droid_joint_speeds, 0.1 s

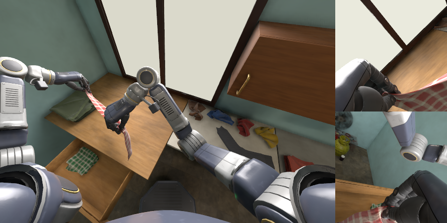R joints -31 53 -12 79 65 -105 -51, 325 194 1132, -13 22 -97, -53 81 26, 0, tips 15 43 125, 23 52 126, 4 52 128, -13 47 121, -28 49 110. L joints 64 69 -47 66 87 -86 -48, 551 423 1132, 14 -12 -98, -76 62 -18, 0, tips 13 -51 121, 23 -52 126, 2 -49 126, -12 -47 122, -28 -49 110. Torso joints 673. Base. Head 0 52. Camera 109 3 1527, 61 0 -79, 0 -100 0

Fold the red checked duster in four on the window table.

[-0.01, 0.01, 0.00, -0.01, 0.00, 0.00, 0.01, 1.00, 0.000, 0.000, 0.000, 0.000, 0.000, 0.000, 0.000, 0.000, 0.000, 0.000, 0.000, 0.000, 0.000, 0.000, 0.000, -0.01, 0.01, 0.02, -0.01, -0.01, -0.01, 0.00, 1.00, 0.000, 0.000, 0.000, 0.000, 0.000, 0.000, 0.000, 0.000, 0.000, 0.000, 0.000, 0.000, 0.000, 0.000, 0.000, -0.084, 0.000, 0.000, 0.00, 0.00, 0.00]
